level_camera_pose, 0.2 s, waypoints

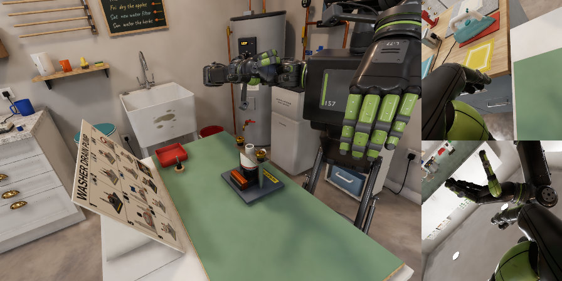R 87 120 473, -40 -23 -89, 91 -5 -40, 96, tips 15 -12 123, 23 106 124, 6 106 125, -10 40 66, -21 39 60. L 221 191 317, 0 100 0, 65 0 76, 96, tips 15 12 123, 21 -106 124, 4 -106 125, -13 -107 122, -28 -104 102. Base. Camera 496, -6 49 87, 99 12 0
R522530368460477411591495460096t500500500i500500500m500500500r500500500l500500500 L555548329500600500565500576096t500500500i500500500m500500500r500500500l500500500 B500500500

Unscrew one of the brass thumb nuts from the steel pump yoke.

R507540368442537427554451432096i499500500m499500500 B501500500
